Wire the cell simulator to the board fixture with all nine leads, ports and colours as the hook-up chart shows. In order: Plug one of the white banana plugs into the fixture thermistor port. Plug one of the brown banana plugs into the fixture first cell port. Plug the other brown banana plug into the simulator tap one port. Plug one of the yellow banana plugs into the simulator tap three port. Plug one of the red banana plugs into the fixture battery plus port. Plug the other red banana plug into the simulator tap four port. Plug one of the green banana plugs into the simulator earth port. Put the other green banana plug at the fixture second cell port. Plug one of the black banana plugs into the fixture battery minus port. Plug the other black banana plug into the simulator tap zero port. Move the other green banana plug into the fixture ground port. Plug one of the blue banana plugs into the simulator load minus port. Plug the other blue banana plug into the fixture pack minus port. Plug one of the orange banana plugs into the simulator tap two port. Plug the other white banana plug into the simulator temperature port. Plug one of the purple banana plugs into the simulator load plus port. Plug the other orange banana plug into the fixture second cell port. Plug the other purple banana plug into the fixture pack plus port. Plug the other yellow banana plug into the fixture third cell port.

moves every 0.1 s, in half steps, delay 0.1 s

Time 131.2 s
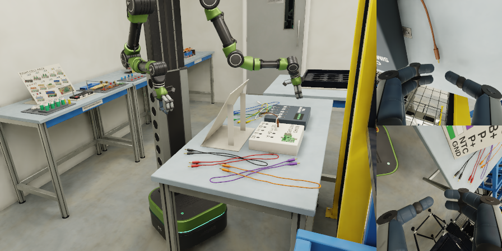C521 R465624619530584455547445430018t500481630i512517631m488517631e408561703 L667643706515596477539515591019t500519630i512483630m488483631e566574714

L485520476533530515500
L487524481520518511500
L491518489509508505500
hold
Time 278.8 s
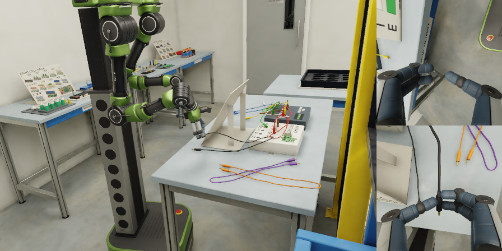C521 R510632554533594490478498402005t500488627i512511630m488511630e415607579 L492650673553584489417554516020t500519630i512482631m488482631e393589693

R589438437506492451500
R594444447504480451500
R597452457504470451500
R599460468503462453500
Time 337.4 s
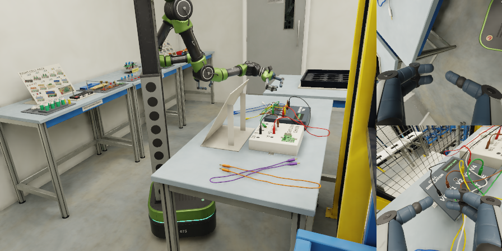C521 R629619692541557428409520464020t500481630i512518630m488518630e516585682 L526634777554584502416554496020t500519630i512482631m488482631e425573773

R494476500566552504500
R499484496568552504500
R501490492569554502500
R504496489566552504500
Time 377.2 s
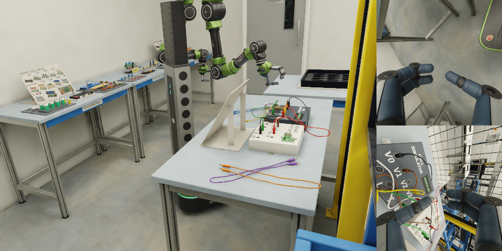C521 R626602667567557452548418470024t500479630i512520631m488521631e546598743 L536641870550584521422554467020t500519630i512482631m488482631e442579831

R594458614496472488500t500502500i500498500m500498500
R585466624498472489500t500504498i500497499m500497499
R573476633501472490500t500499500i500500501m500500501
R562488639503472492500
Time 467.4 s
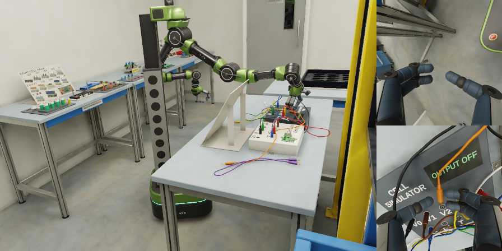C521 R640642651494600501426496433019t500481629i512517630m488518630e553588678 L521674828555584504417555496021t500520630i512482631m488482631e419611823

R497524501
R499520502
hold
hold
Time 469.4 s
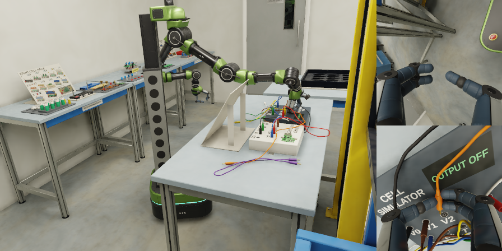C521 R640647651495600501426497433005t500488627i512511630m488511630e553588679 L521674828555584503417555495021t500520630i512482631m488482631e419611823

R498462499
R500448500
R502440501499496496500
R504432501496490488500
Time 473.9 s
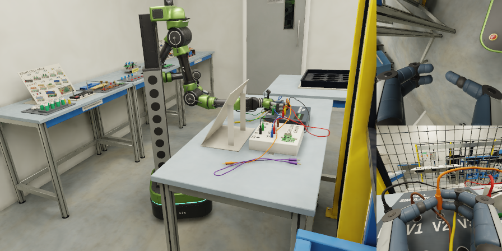C521 R633637657587503450450497413005t500489628i512511630m488511631e498629708 L521674828555584503417555496021t500520630i512482631m488482631e419611823

R499512502
R497512501
R497510501
hold
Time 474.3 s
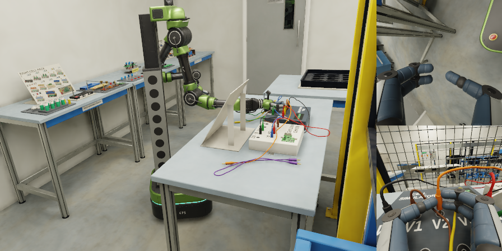C521 R633639657587503450450497413005t500489628i512511630m488511631e498629708 L521674828555584503417555495021t500520630i512482631m488482631e419611823

hold
hold
hold
hold
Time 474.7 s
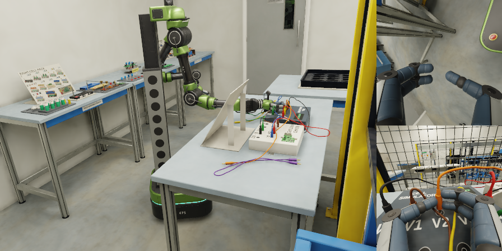C521 R633639657587503450450497413005t500489628i512511630m488511631e499629708 L521674828555583503417555495021t500520630i512482631m488482631e419611823

hold
hold
R499504502506500506500t500508495i500491495m500492495
R500506500510500514500t500513491i500488493m500489493
R498508499510502514500m500488493
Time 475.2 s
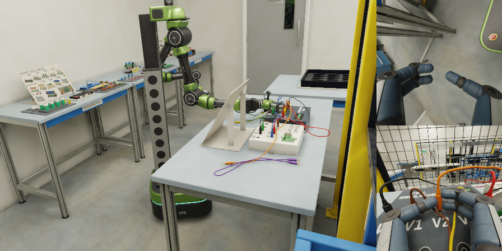C521 R633639657587506450450497413005t500489627i512511630m488511631e499629708 L521674828555583503417555495021t500520630i512482631m488482631e419611823

R498514499i500488493
R497518501
R497524503
R497526501
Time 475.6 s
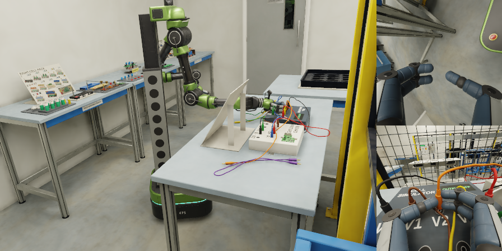C521 R633640657586511450450497414004t500490626i512511630m488510630e499629708 L521674828555583503417555495021t500520630i512482631m488482631e419611823

R497528501
hold
hold
R499524502
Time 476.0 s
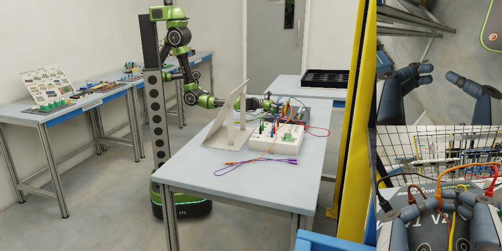C521 R632641657586511450450497414003t500490626i512511630m488510630e499629708 L521674828555583503417555495021t500520630i512482631m488482631e419611823

hold
hold
R499512502
R499502502
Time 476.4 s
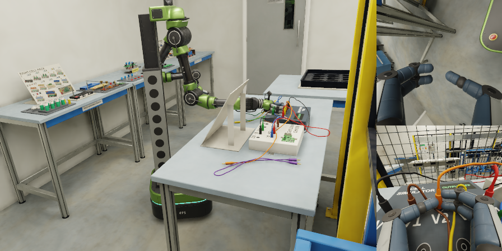C521 R633641657586512450450497414003t500490626i512511631m488510630e499629708 L521674828555583503417555495021t500520630i512482631m488482631e419611823

R499498502
R499494502
hold
hold
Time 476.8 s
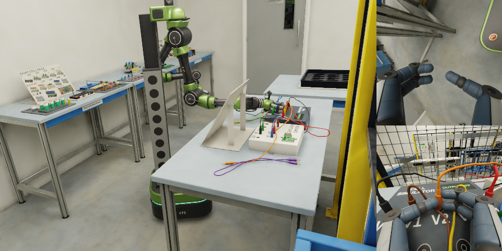C521 R633641657586512450450497414003t500490625i512511631m488510630e499629708 L521674828555584504417555496021t500520630i512482631m488482631e419611823

hold
hold
Rt500509495i500489494m500490494
R498498499500500500500t500503499i500495497m500497497
R502492501499500502500t500495503i500503499m500504500
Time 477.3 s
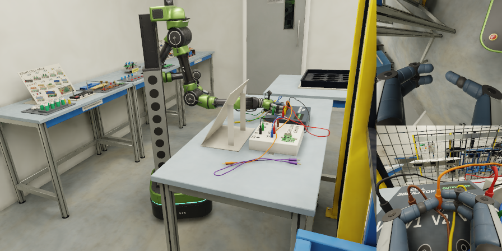C521 R633641657586512450450497414003t500490626i512511631m488510630e499629708 L521674828555584503417555496021t500520630i512482631m488482631e419611823

R504486501498498506500t500492504i500505500m500506501
R504486501t500492504i500505500m500507501
Rt500493502m500506500
Rt500495501m500504500
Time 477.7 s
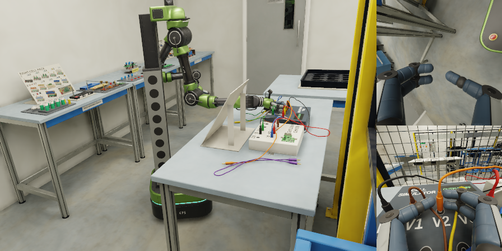C521 R633639657586514451451495413014t500484629i512515631m488515631e499629708 L521674828555584503417555495021t500520630i512482631m488482631e419611823

hold
Rt500499501m500503501
hold
Rt500504500i500495500m500498501
Rt500506500m500496501
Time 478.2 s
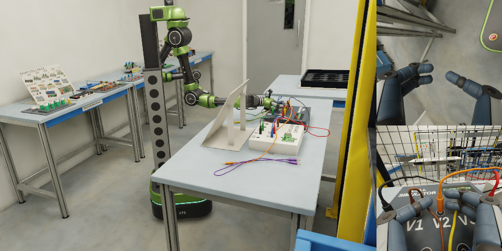C521 R633639657586514451451495413020t500480630i512517631m488517630e499629708 L521674828555584503417555495021t500520630i512482631m488482631e419611823

Rt500506499i500495499
Rt500506500i500494500m500495500
Rt500506500i500495500m500495500
Rt500501500i500499500m500499500
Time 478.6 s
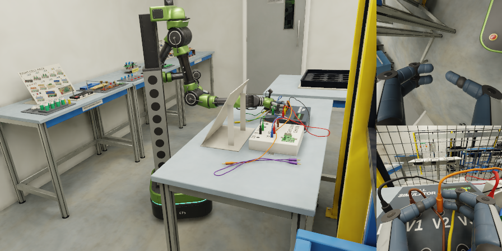C521 R633639657586514450451495413008t500487630i512512631m488513631e499629708 L521674828555584504417555496021t500520630i512482631m488482631e419611823

Rt500505497i500496498m500496498
Rt500509494i500493496m500493496
Rt500511493i500492495m500491495
hold
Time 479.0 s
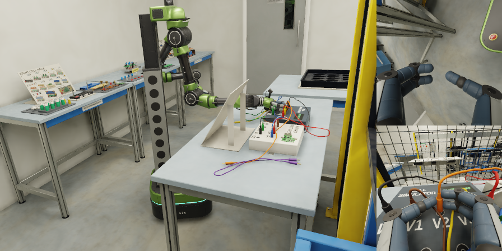C521 R633639657586514451451495413006t500488630i512511631m488512631e499629708 L521674828555584503417555496021t500520630i512482631m488482631e419611823

Ri500492496
Rm500492496
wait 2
R497502501t500514491i500489494m500488494
R497504501t500518487i500486492m500485492
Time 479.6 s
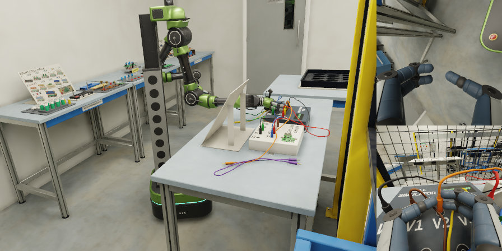C521 R633639657586514451451495413005t500489629i512510631m488512631e499629707 L521674828555584503417555496021t500520630i512482631m488482631e419611823

R497510501i500485491m500485491
R499518502
R500524500
R500530500
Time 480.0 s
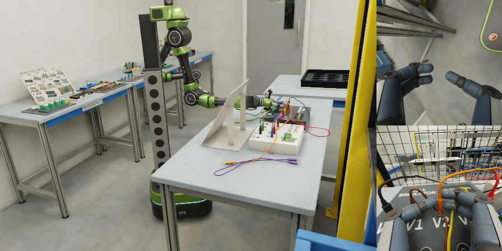C521 R633639657586513450451495413004t500490628i512510630m488511631e499629707 L521674828555583503417555495021t500520630i512482631m488482631e419611823

R498530499
hold
hold
hold
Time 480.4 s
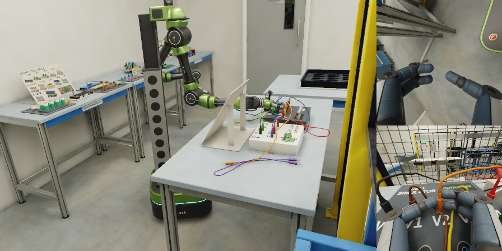C521 R633641657586513450451495413004t500490628i512510630m488511630e500629707 L521674828555583503417555495021t500520630i512482631m488482631e419611823

hold
R497510501
R497502501
R500498500
R500496500
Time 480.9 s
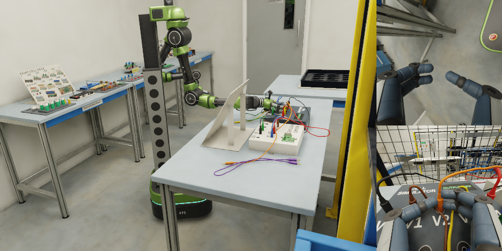C521 R633641657586514451451495413004t500490628i512510630m488511630e499629707 L521674828555583503417555495021t500520630i512482631m488482631e419611823

R497494501
hold
hold
hold
hold
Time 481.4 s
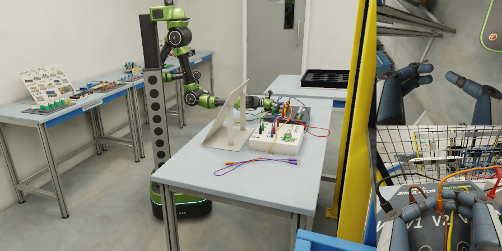C521 R633641657586514451451495413004t500490628i512510630m488511630e499629708 L521674828555584504417555496021t500520630i512482631m488482631e419611823

hold
R497494501
hold
R497492501
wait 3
R497498501i500486492
R497500501t500511492i500491494m500490494
Rt500500498i500500498m500499498
R495496503t500492501i500507500m500506500
